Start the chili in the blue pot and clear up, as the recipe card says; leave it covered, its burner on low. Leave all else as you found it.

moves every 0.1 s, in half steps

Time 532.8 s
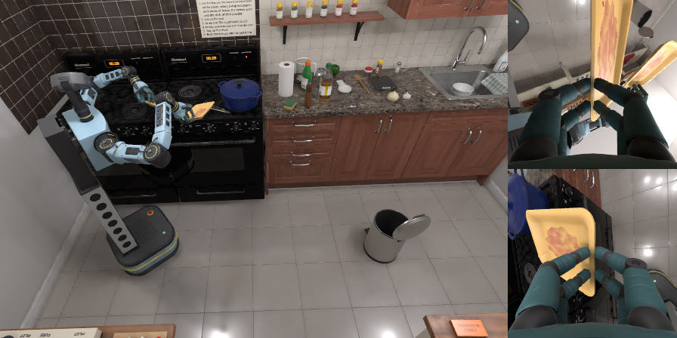C545 R406722583537582545494550414002t518490630i519509630m481509630r481491630e384707488 L335724634553564444583448519000t518508630i519493629m481493629r481507630e231712671

B539475492
Lt500483491i500525486 B541473492
B543471491
B545469491
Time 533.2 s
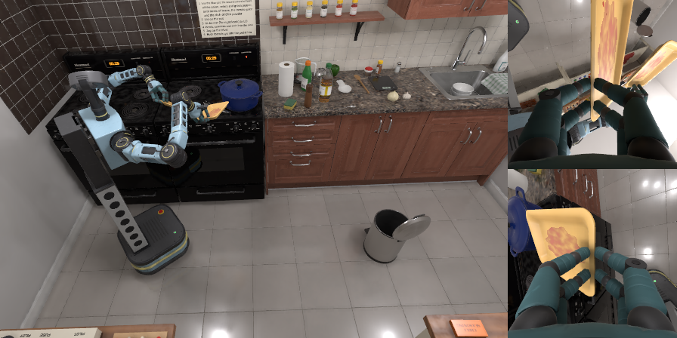C545 R427722582538582544492550414002t518490630i519509630m481509630r481491630e402707487 L358724634552564443584448517000t519508630i519493630m481493629r481507630e254712674

B548468490
B550466490
B552465489
B553464489
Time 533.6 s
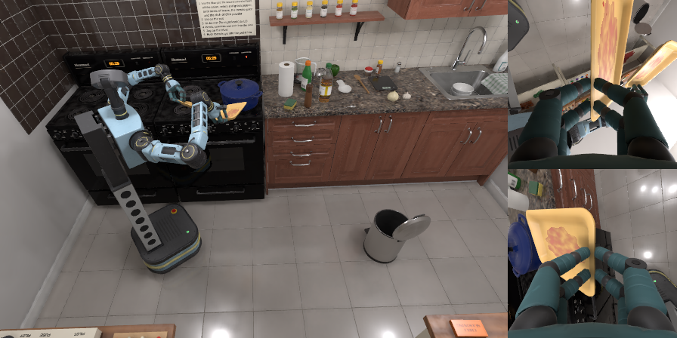C545 R453722579539582542489550414002t518490630i519509630m481509630r481491630e425707485 L385724634550564442584448515000t519508630i519493630m481493629r481507630e282712676

B555463488
B557461488
B559460488
B560459488
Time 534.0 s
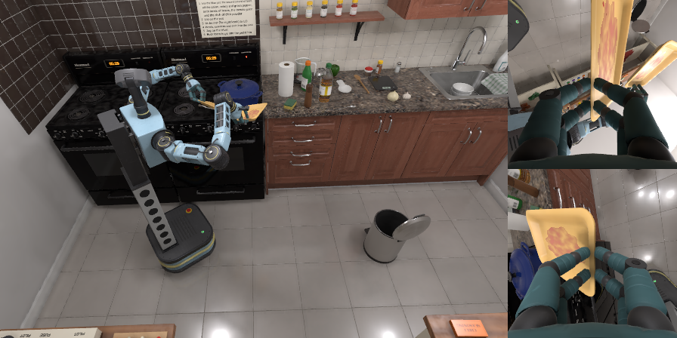C545 R483722575541582541486550415002t518490630i519509630m481509630r481491630e451707482 L417724632548564440584448512000t519508630i519493630m481493629r481507630e314712678

B561459487
B562458487
B564457486
B565456486
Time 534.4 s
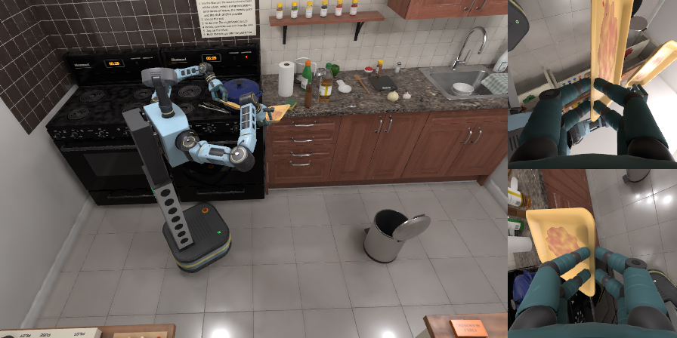C545 R515722569542582540483550415002t518490630i519509630m481509630r481491630e479707478 L451724628546564438585448508000t519508630i519493630m481493629r481507630e350712678

B565456486
B566455487
B566455487
B567455486
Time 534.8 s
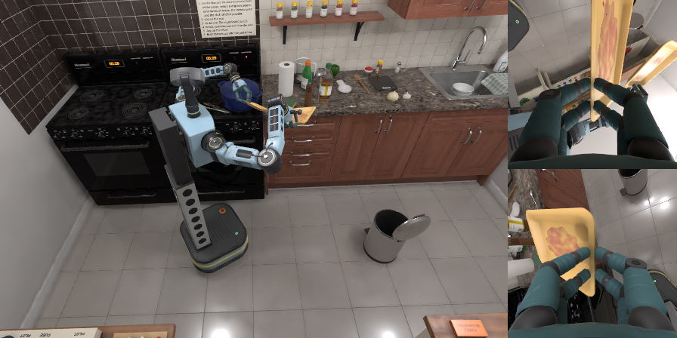C545 R548722562544582538479550416002t518490630i519509630m481509630r481491630e509707472 L487724624543564436585448505000t519508630i519493630m481493629r481507630e388712678

B567455486
B567454486
B567454486
B567454486
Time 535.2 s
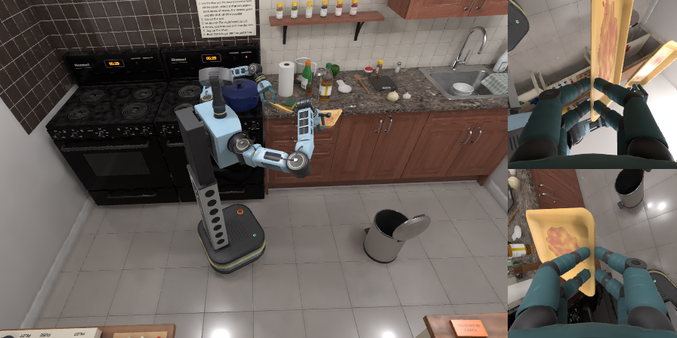C545 R582722553545582536476550417002t518490630i519509630m481509630r481491630e539707465 L523724617540564435585448502000t519508630i519493630m481493629r481507630e426712675

B567455486
B566455486
Lt501482490i499525485m499524486r499472481 B565456486
B564456487
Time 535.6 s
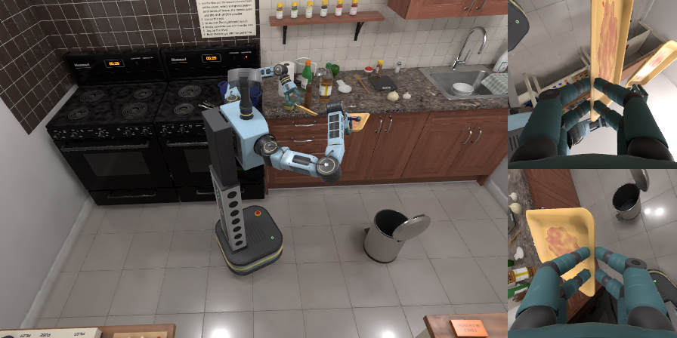C545 R615722543546582534473550418002t518490630i519509630m481509630r481491630e568707457 L559724610538564433585448498000t519508630i519493630m481493629r481507630e464712671

B564457487
B563457487
B562458487
B561459487
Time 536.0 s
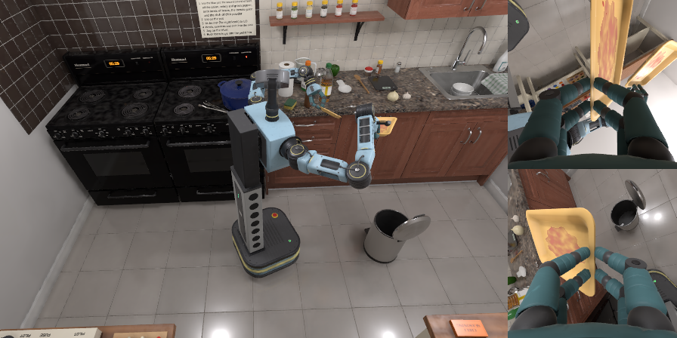C545 R646722532548582533470550419002t518490630i519509630m481509630r481491630e596707448 L592724601535564432585448495000t519507630i519493630m481493629r481507630e500712666

B559460487
B558461488
B556462489
B555463489
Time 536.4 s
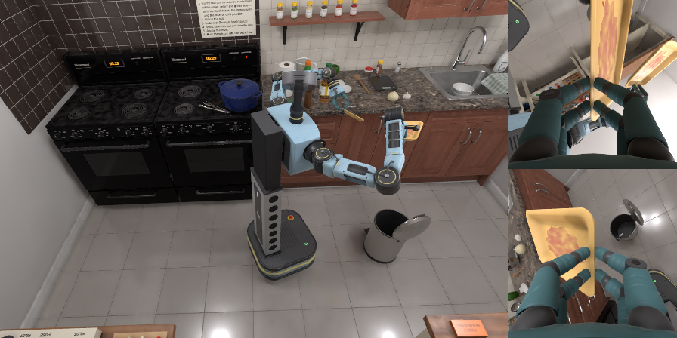C545 R673722522549582531467550420002t518490630i519509630m481509630r481491630e621707439 L622724592533564431585448492000t519507630i519493630m481493629r481507630e533712660

B552465489
B550466489
B548467490
B547469490
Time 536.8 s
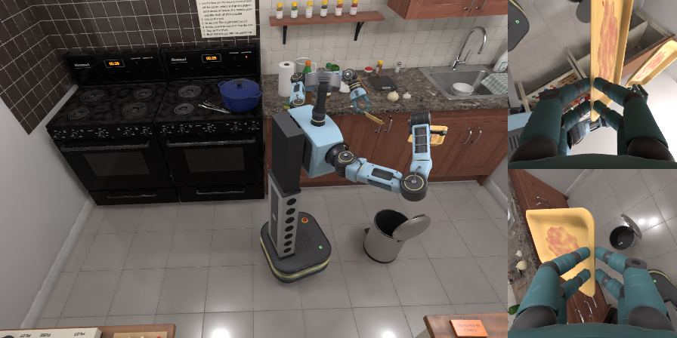C545 R697722511550582529465550421002t518490630i519509630m481509630r481491630e643707430 L648724583531564430585448489000t519507630i519493630m481493629r481507630e562712654

B545471491
B542472491
B539473492
B537475492
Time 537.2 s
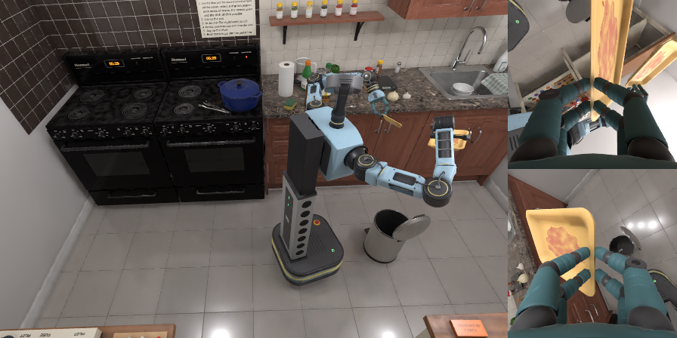C545 R717722503550582528462550422002t518490630i519509630m481509630r481490630e661707422 L670724576529564429584448487000t519507630i519493630m481493629r481507630e586712648

B534477493
B532479494
B529481494
B526483495
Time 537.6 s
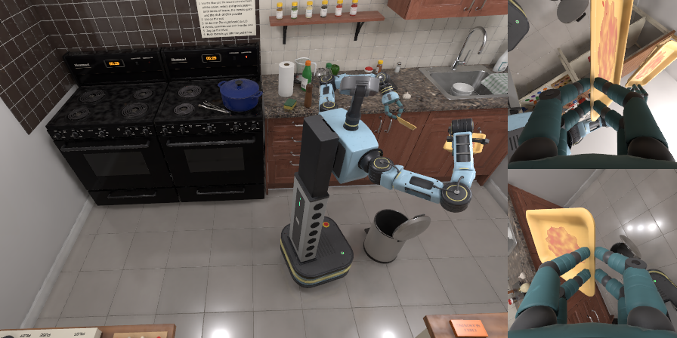C545 R731722496551582527461550423002t518490630i519509630m481509630r481491630e675707416 L685724570528564428584448486000t519507630i519493630m481493629r481507630e604712644

B523484495
B521486496
B518488496
B514491497
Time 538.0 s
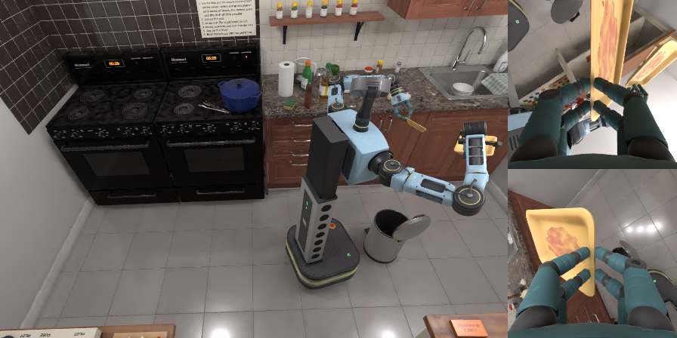C545 R741722491551582527460550423002t518490630i519509630m481509630r481491630e684707412 L695724565527564428584448485000t519507630i519493630m481493629r481507630e615712640

B511492498
B508494498
B506496499
hold
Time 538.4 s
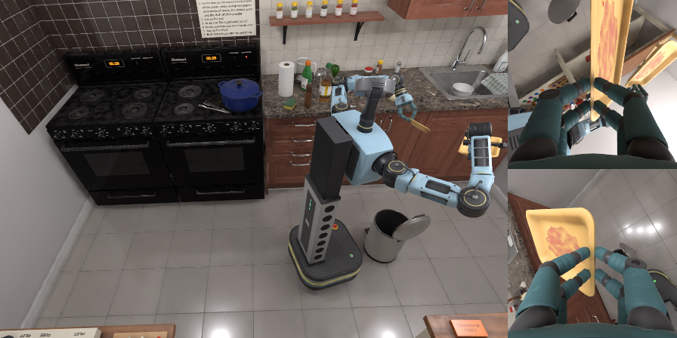C545 R744722489551582526460550423002t518490630i519509630m481509630r481490630e687707410 L699724564527564428584448484000t519507630i519493630m481493629r481507630e620712639

hold
hold
hold
hold
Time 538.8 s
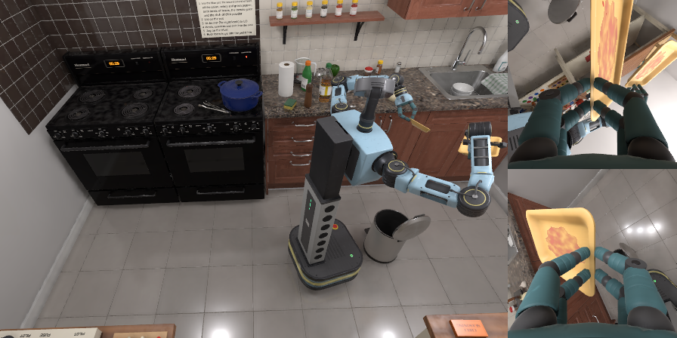C545 R744722489551582526460550423002t518490630i519509630m481509630r481490630e688707410 L699724564527564428584448485000t519507630i519493630m481493629r481507630e620712639

hold
hold
R497502500 L497502500
R497508500e501510501 L497508500e501510499
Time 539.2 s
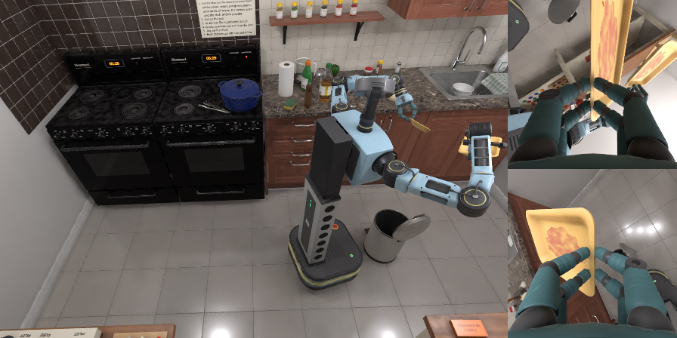C545 R744722489551582526460550423002t518490630i519509630m481509630r481490630e688707410 L699724564527564428584448485000t519507630i519493630m481493629r481507630e620712639

R497518500e501520501 L497518500e503520500
R499528499e501532501 L499530499e503532500
R499538499e501540501 L499538499e503540500
R499548499e500548500 L499548499e501548499
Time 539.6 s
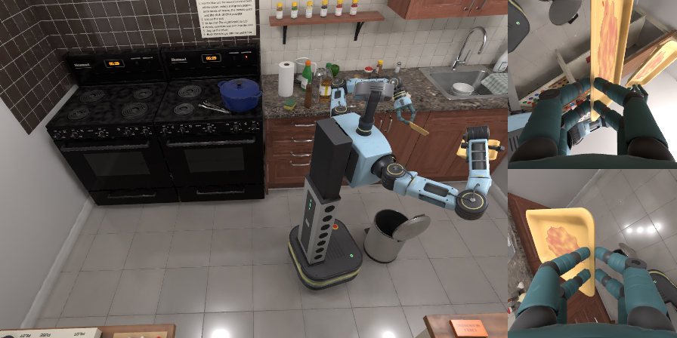C545 R744728489551582526460550423002t518490630i519509630m481509630r481490630e688711410 L699729564527564428584448485000t519507630i519493630m481493629r481507630e620716639

R497556500e500554500 L497554500e500554500
R497562500e500560500 L497564500e500558500
R497564500e500560500 L497566500e500560500
R499562499e500560500 L497564500e500560500
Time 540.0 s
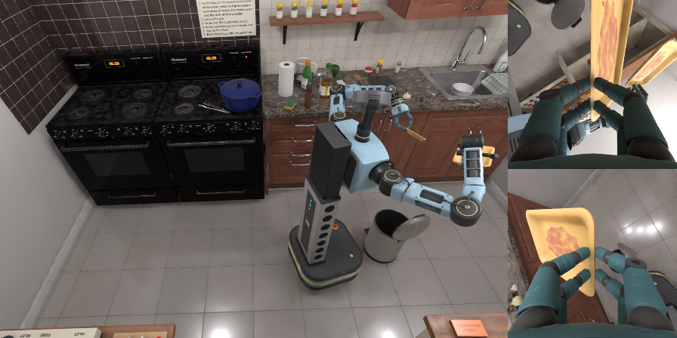C545 R744739489551582526460550423002t518490630i519509630m481509630r481490630e687721410 L699740564527564428584448485000t519507630i519493630m481493629r481507630e620726639

R499560499e500558500 L497560500e503560500
R499554499e501556501 L497552500e503556500
R497552500m500471480r500529482e501554501 L499550499e503554500
R497550500e501554501 L499550499e503552500
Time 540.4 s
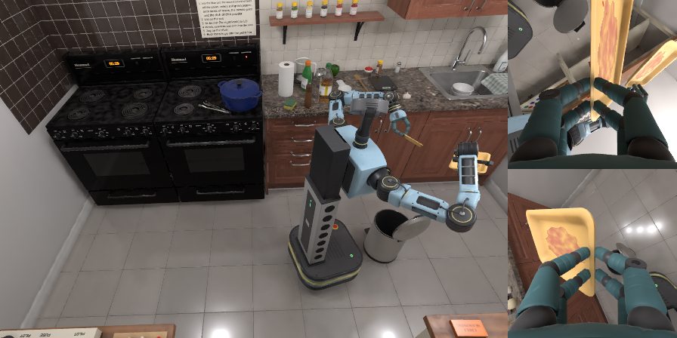C545 R744748489551582526460550423002t518490630i519509630m481509630r481490630e687731410 L699750564527564428584448485000t519507630i519493630m481493629r481507630e620736639

R497554500e501554501 L499554499e503554500
R499552499e501552501 L497552500e500552500
R499550499e501552501 L497550500e501552499
R497550497e501554501 L497552500e501554499
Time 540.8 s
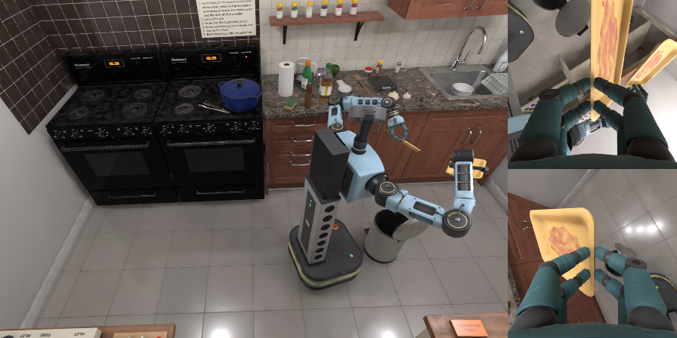C545 R744758489551582526460550423002t518490630i519509630m481509630r481490631e687740410 L699759564527564428584448485000t519507630i519493630m481493629r481507630e620745639

R496550498e501554501 L499550499e503554500
R497550500e501552501 L499550499e503552500
R497548500e501550501 L499548499e503550500
R499548499e501548501 L497548500e501550499
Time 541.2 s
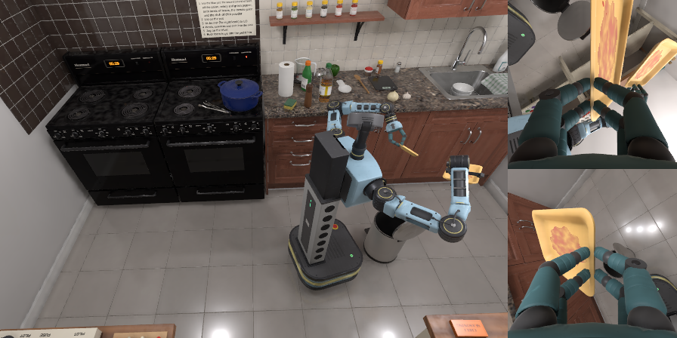C545 R744765489551582526460550423002t518490630i519509630m481509630r481490631e687749410 L699767564527564428584448485000t519507630i519493630m481493629r481507630e620754639

R499546499e501548501 L497546500e501548499
R499550499e501550501 L497550500e500550500
R497548500e501550501 L499548499e501548499
R497550500e501552501 L499550499e503552500
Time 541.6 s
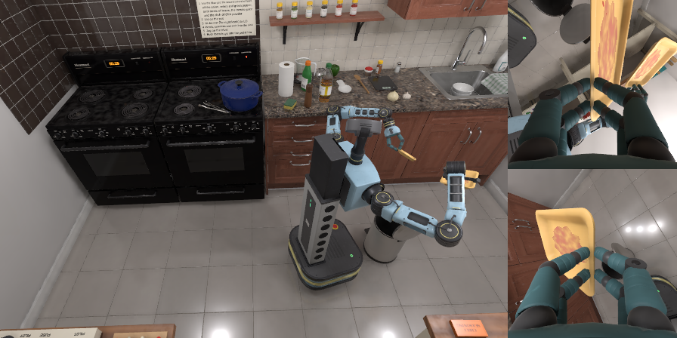C545 R744775489551582526460550423002t518490630i519509630m481508630r481490631e687758410 L699777564527564428584448485000t519507630i519493630m481493629r481507630e620762639

R497546500e501550501 L499548499e503550500
R500548500e501548501 L497548500e501550499
R500550500i499474484m499472482r499530481e501550501 L497550500e500552500
R499550499e501552501 L497550500t499482490m500523487e501552499
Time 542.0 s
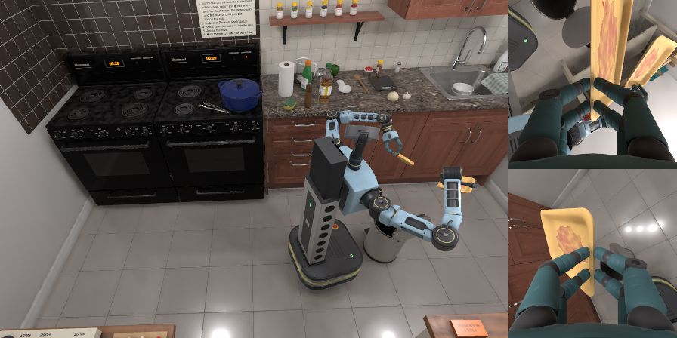C545 R744784489551582526460550423002t518490630i519508630m481508630r481490631e687766410 L699785564527564428584448485000t519507630i519493630m481493629r481507630e620771639

R497552500e501554501 L499552499e503554500
R497550500e501552501 L499550499e503552500
R497550500e501550501 L499550499e503550500
R499544499e501546501 L497544500e501546499
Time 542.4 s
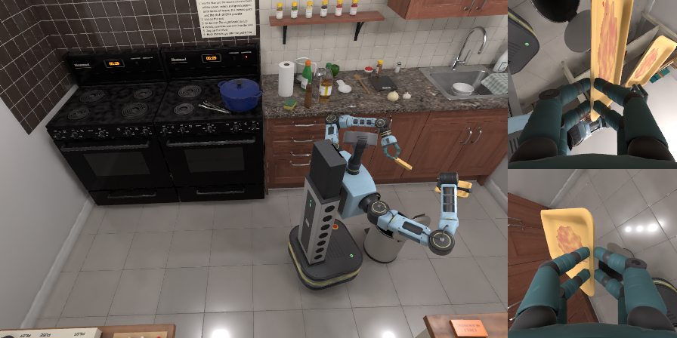C545 R744792489551582526460550423002t518490630i519508630m481508630r481490631e687775410 L699794564527564428584448485000t519507630i519493630m481493629r481507630e620780639

R499544499e501546501 L497544500e501546499
R499540499e501546501 L499540501e503546500
R499536499e503542503 L500536500e504542499
R497526500e503534503 L499528499e504534499
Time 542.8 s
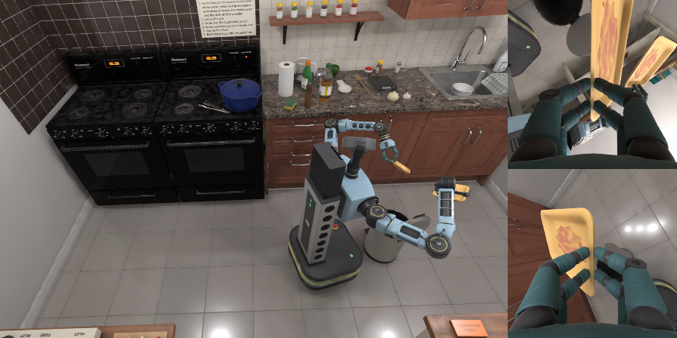C545 R744799489551582526460550423002t518490630i519508630m481508630r481490631e688783410 L699801564527564428584448485000t519507630i519493630m481493629r481507630e620788639

R497516500e503522503 L499518499e503524497
hold
hold
Ri499474484r499530480
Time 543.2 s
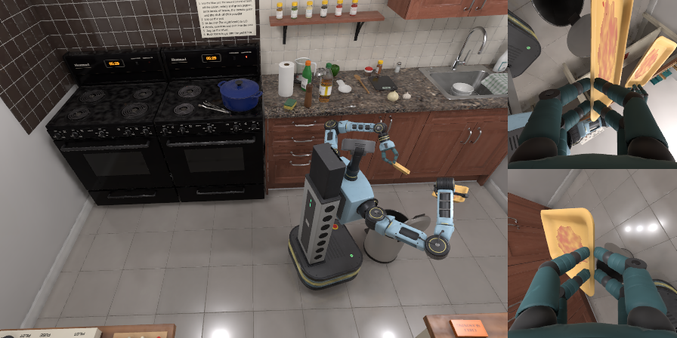C545 R744800489551582526460550423002t518490630i519508630m481508630r481490631e688786410 L699802564527564428584448485000t519507630i519493630m481493629r481507630e621791639

R500502500
hold
hold
L502524493491494503500
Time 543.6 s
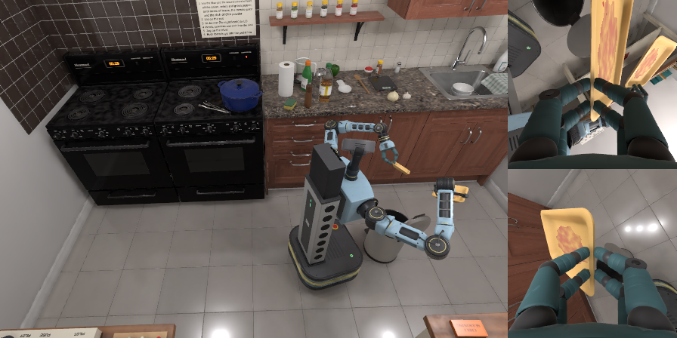C545 R744801489551582526460550423002t518490630i519508630m481508630r481490631e688786410 L699802564527564428584448485000t519508630i519493630m481493629r481507630e621791639

L506554486481488507500
L511596476467480509500
L515626469457474513500
L516646465450468514500
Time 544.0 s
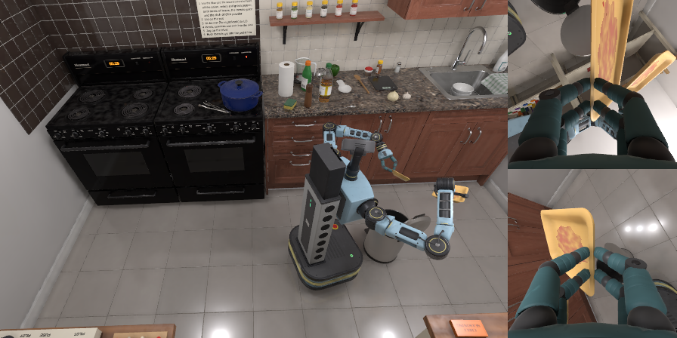C545 R744801489551582526460550423002t518490630i519508630m481508630r481490631e688786410 L701819560532551420588452504000t519508630i519493630m481493629r481507630e617796640

L517652462449466516500
L517654462447464517500
L517654462449466518500
Rt501518491i499474484r499531479 L517656462449466518500
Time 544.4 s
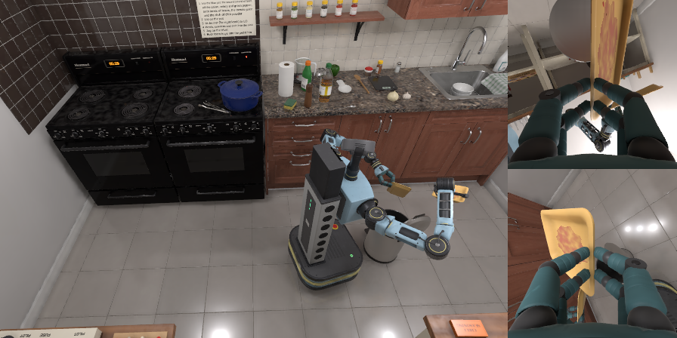C545 R744801489551582526460550423002t518490630i519508630m481508630r481490631e688786410 L705844553544529415588468534000t519508630i519493630m481493629r481507630e617808638

Ri499474484m499473483r499531479 L517656462450466517500
L514654465454466516500
L513648471460470513500
L510640479471476511500
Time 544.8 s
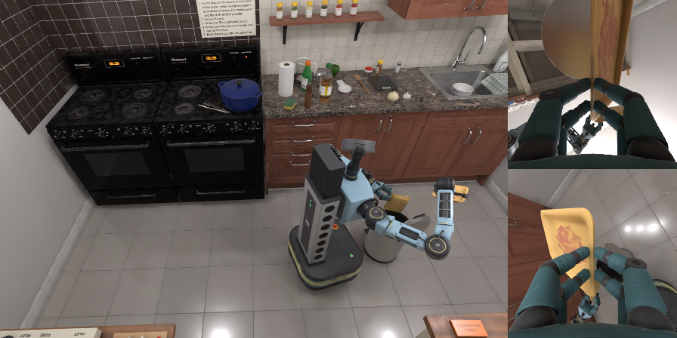C545 R744801489551582526460550423002t519490630i519508630m481508630r481490631e688786410 L708869547557511418582488555000t519508630i519493630m481493629r481507630e616832629

L506630486483486505500e495590431
L502622493491492503500e506566439
L500618497
L499616499
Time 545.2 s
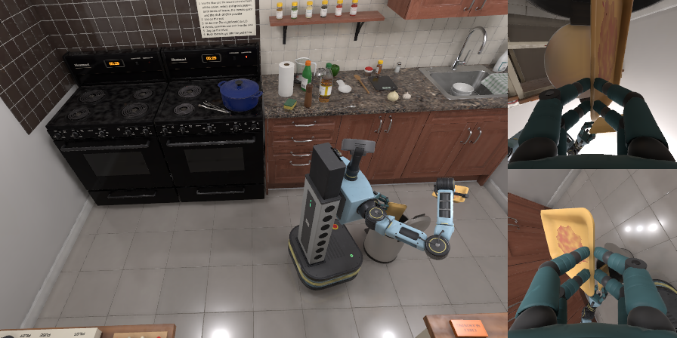C545 R744801489551582526460550423002t519490630i519508630m481508630r481490631e688786410 L709890546560506420580492559000t519508630i519493630m481493629r481507630e616846618

L497612500
L497594500
L500572500t500486492i500520489m500517491r500478487
R497498500 L500542500t500495498i500507497m500506498r500492497
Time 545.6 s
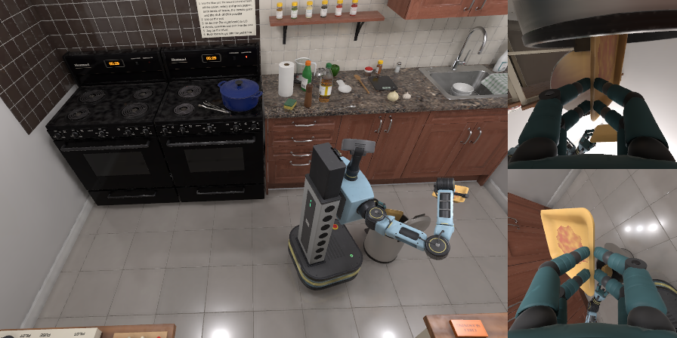C545 R744801489551582526460550423002t519490630i519508630m481508630r481490631e688786410 L709905546560506420580493560000t519508630i519493630m481492629r481507630e620852608

L500520500t500501500i500499500m500499500r500501500
Lt500503500i500497500m500497500r500503500
Lt500505500i500495500m500495500r500504500
Lt500518500i500482500m500481501r500517500
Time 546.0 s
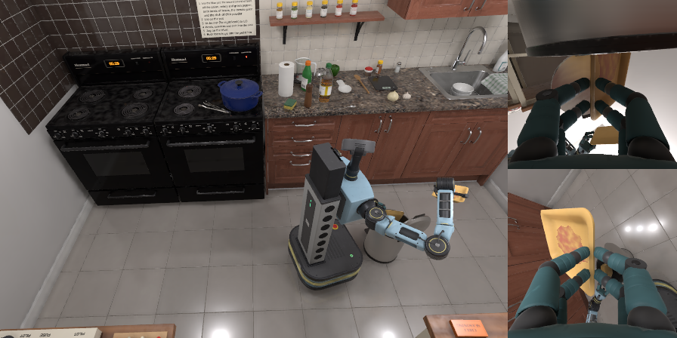C545 R744801489551582526460550423002t519490630i519508630m481508630r481490631e688786410 L709908546560507420580492560008t519513630i519488630m481488630r481512630e621853606

Lr500517500
Lt500511500i500487501m500488501r500513500
Rt500518491i500475485
hold
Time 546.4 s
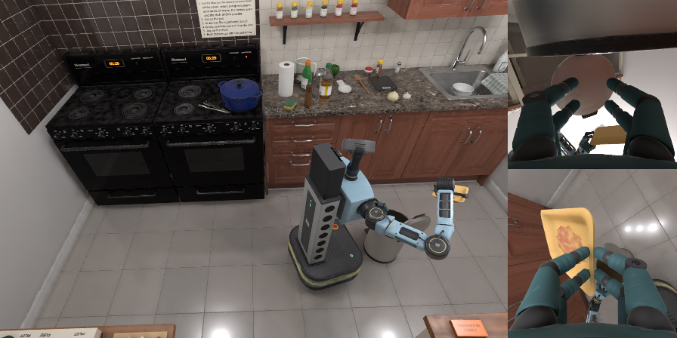C545 R744801489551582526460550423002t519490630i519508630m481508630r481490631e688786410 L709908546560507421580492560037t519527631i519473631m481474631r481527631e621853606

hold
hold
hold
hold
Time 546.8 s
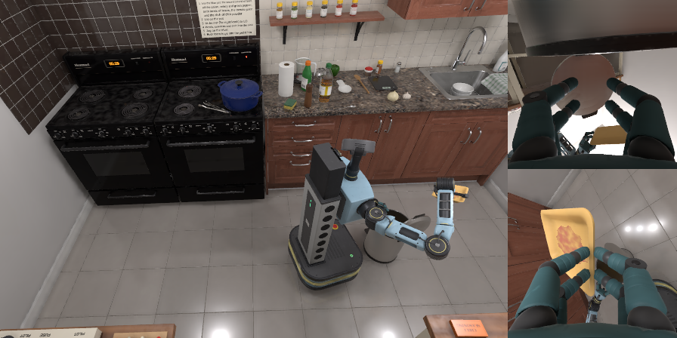C545 R744801489551582526460550423002t519490630i519508630m481508630r481490631e688786410 L709908546560507421580492560037t519527631i519473631m481474631r481527631e621853606

hold
hold
hold
hold
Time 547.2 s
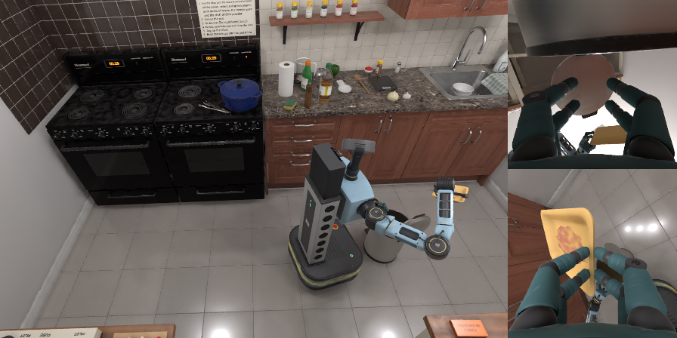C545 R744801489551582526460550423002t519490630i519508630m481508630r481490631e688786410 L709908546560507421580492560037t519527631i519473631m481474631r481527631e621853606

Rm500474484r500532478
L500498500
hold
hold
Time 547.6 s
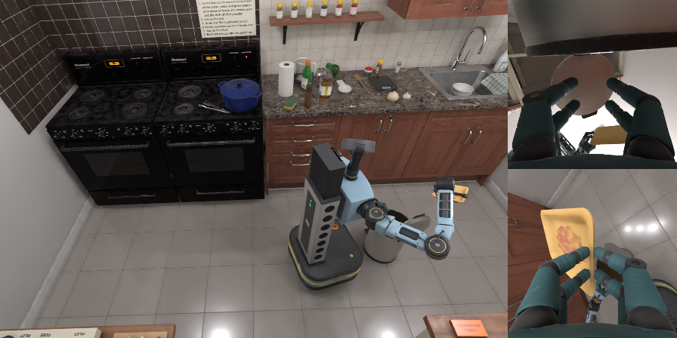C545 R744801489551582526460550423002t519490630i519508630m481508630r481490631e688786410 L709907546560507421580492560037t519527631i519473631m481474631r481527631e621853606

hold
R496512510493490498500 L490488512504502499500t500499500i500501500m500501500r500499500
R491526522486480497500 L481476526510504496500t500495499i500509498m500509498r500492498
R485544539473464495500 L466458546517508492500t500497500i500504500m500503500r500496500
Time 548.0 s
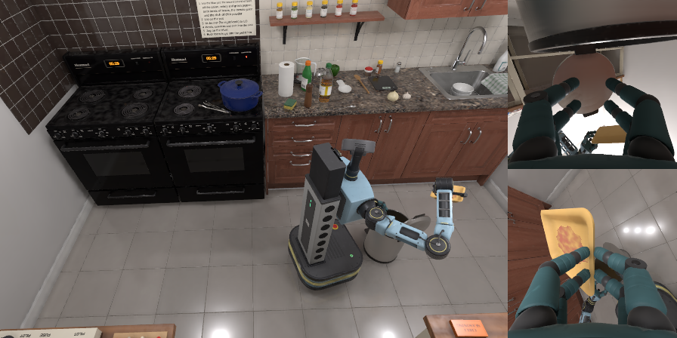C545 R743804491550582526466547418002t519490630i519508630m481508630r481490631e688786411 L707905548559509420580490558031t519524630i519477631m481477630r481524630e619852609

R480558552465452492500 L460444557523512489500t500494499i500511497m500510498r500490498
R479568559459444492500 L464432561529516487500t500500501i500499501m500499501r500500501
R479572562459442492500 L481424559533520485500t500494499i500509498m500509498r500492498
R479572562458442493500 L510414548539524483500t500502501i500496501m500496501r500503501
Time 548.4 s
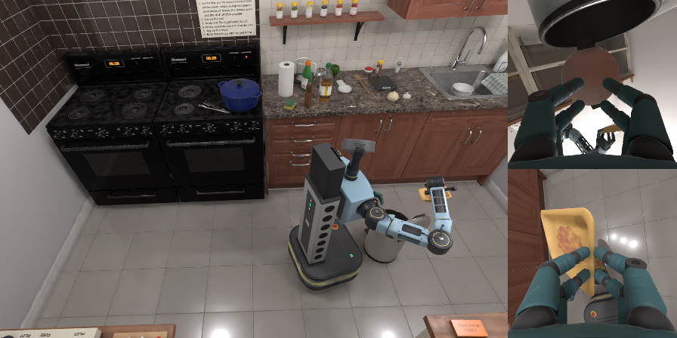C545 R740815501546586521497526403002t519490630i519508630m481508630r481490631e694787417 L702894559553520417584474548021t519520630i519482630m481482630r481518630e613841623

R476572562458442493500 L533408538547526480500i500496501
R477570560458442490500 L556400530551528479500
R477570560459442492500 L567398524554530476500r500503501
R479570559459442492500e531502567 L573396522556530475500
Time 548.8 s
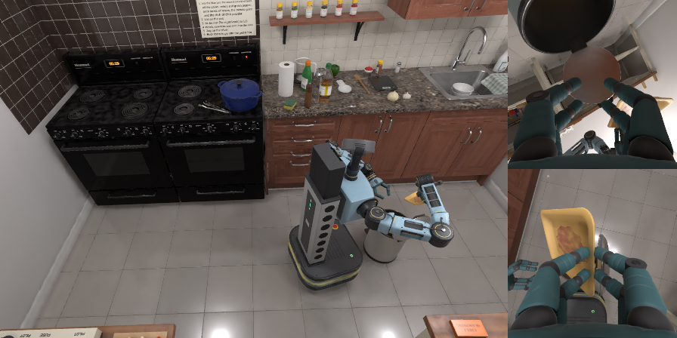C545 R736828512544589514531500405002t519490630i519508630m481508630r481490631e700788427 L711878564543539418585452522029t519523631i519477631m481478631r481522631e620827631

R477568557459442492500 L574396520557530476500
R477564555459442492500 L574394520557530476500
R479562553459444492500 L576394519557530476500
R479562553459444492500 L576396519559530475500e577428488
